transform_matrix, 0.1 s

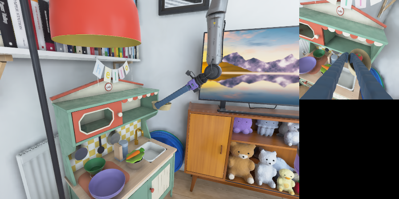R 199 -822 931, 45 -68 -58, -80 -59 7, 4. Camera 698 12 1209, -44 -87 -24, -89 45 -1
matrix: 0.391 -0.805 0.447 0.199 -0.433 -0.589 -0.682 -0.822 0.812 0.073 -0.579 0.931; gripper: 0.004

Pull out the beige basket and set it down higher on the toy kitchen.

matrix: 0.357 -0.746 0.562 0.204 -0.463 -0.664 -0.587 -0.816 0.811 -0.051 -0.583 0.978; gripper: 0.000
